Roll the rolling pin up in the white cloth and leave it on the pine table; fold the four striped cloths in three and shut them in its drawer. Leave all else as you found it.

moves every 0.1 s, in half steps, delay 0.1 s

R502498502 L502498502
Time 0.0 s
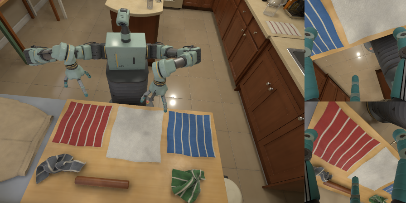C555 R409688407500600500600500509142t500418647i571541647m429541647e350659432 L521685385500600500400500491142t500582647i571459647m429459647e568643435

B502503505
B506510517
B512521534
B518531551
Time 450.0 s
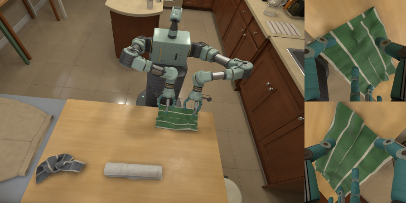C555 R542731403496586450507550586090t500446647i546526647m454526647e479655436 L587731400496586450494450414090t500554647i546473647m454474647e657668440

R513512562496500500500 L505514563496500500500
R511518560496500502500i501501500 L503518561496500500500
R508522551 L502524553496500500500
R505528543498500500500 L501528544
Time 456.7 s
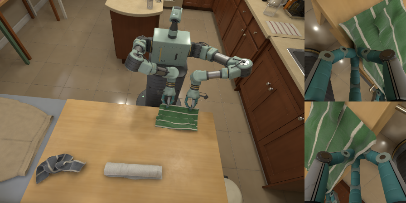C555 R546741413496585448506552585000t500491643i506504643m495503642e486659433 L588741409496586448493448415000t500511643i505497642m495496641e654664440

R493450475525500497500 L495446473524500499500
R493454469530500497500 L494448467528500497500
R492456461534500498500 L491454459534500498500
R493462453539500496500 L490458449539500496500
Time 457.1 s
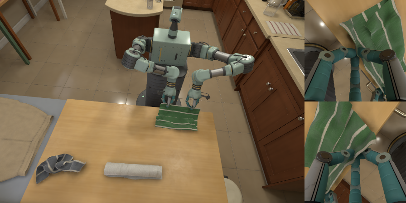C555 R545734409497591458507542591000t500491643i505504643m495503642e481657435 L587734406497591459493459409000t500511643i505497642m495497641e654658442

R490466447543500495500 L490464443543500497500
R490474443543500495500 L489470438543500497500
R491482441543500495500 L489480436543500497500
R491492441543500497500 L489490436543500497500
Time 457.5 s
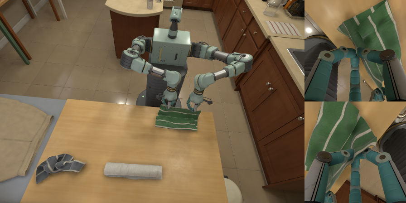C555 R544729401498598482507518598000t500491643i505504643m495503642e480658435 L586728396499598482493482402000t500511643i505497642m495497641e646655438

R491502441543500497500 L491502437543500497500t500482490
R491508441543500497500 L491510437543500497500
R490514443541500495500 L491516439541500497500m520512485
R492520447539500496500 L491522441537500496500t500482489i479513483m520512484
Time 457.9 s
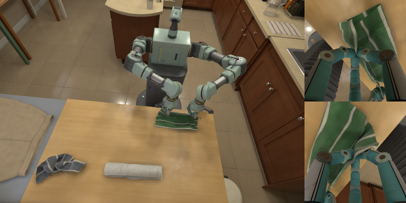C555 R543730392500600506508494600000t500491644i505504643m495503642e489663432 L585729387501600506493506400000t500510643i505496642m495496641e633658430

R491526455531500495500 L490528449530500497500
R492532461525500497500 L491536457524500499500
R493532471516500498500 L494536467516500500500
R494528481512498499500 L494532479512500499500
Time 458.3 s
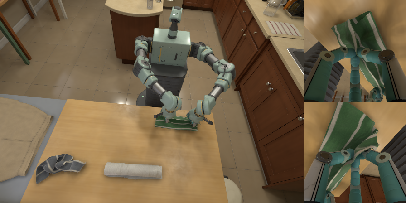C555 R542734384502597524508476597000t500491644i505504643m495503642e503672430 L584733379502597523493523403000t500510644i505496642m495497642e619665424

R497516492506498499500 L497520490
L498510498
hold
hold
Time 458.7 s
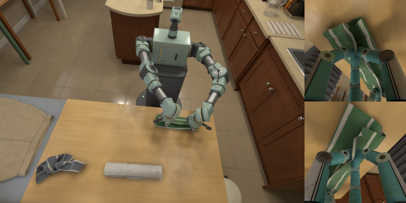C555 R542737382502596528507472596000t500491644i505504643m495503642e509676430 L583737376502596527493527404000t500510644i505497642m495497642e615668423

hold
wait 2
R497500510
R495500511
L499498506
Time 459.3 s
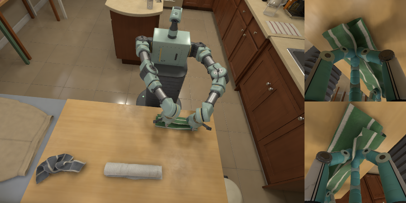C555 R542737382502596528507472596000t500491644i505504643m495503642e508676429 L583737376502596527493527404000t500510644i505497642m495497642e615668423

R495498509
hold
hold
hold
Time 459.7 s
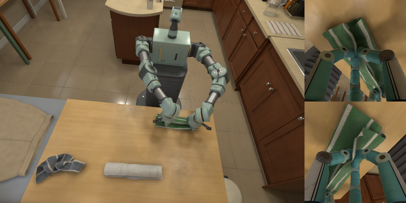C555 R542737382502596527507473596000t500490644i505504643m495503642e507676429 L583737377502596527493527404000t500510644i505497642m495497642e615668423

Rt500518489i479487483m520488484 Lt500483489i480512484m520512484
Rt500508495i489493492m510494493 Lt500492495i490506493m510506493
Rt500494501i506503501m494504502 Lt500506501i506497502m493497502
Rt500485503i516508504m484509505 Lt500514503i516491505m484491505
Rt500484503i518510504m482511505 Lt500515503i518490505m482490505
Rt500489502i513507503m487508503 Li513492503m487492503
Rt500497501i505503501m494503501 Lt500504501i505497501m495497501
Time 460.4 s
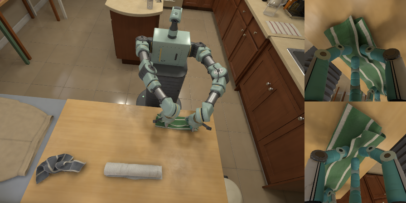C555 R542737382502596527507472596024t500478646i517510646m484509646e507676429 L583737377502596527493527404024t500521646i517490646m483491646e615668423

Rm499501500
Rt500501500 Lt500499500
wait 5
R495498506494500501500 L500498504494500499500
R495498506486500502500 L500498502486500500500
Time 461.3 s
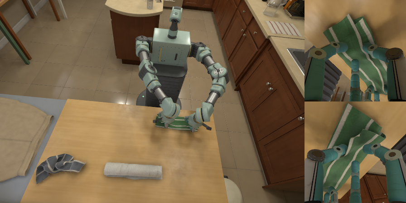C555 R542737382502596527507472596034t500475647i522513647m478513647e507676429 L583737377502596527493527404034t500525647i522487647m478487646e615668423

R496498504473502503500 L500496500474500501500
R498496502466500502500 L498494500466500502500
R498494498460500501500 L496494496459500503500
R498494496456500501500 L497496494457500505500
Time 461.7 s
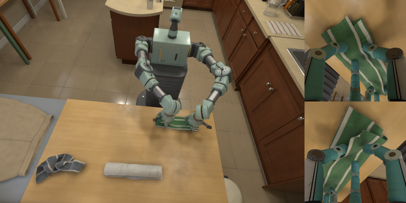C555 R541738382500599517507483598034t500475647i522513647m478513647e499672429 L584738376502598517493517402034t500525647i522487647m478487646e621666424

R499494492455500503500 L497496492455500505500
R499496490455500503500 L497496490455500505500
R500496486455500503500 L496496485455500505500
R498498482455500503500 L496496481455500505500
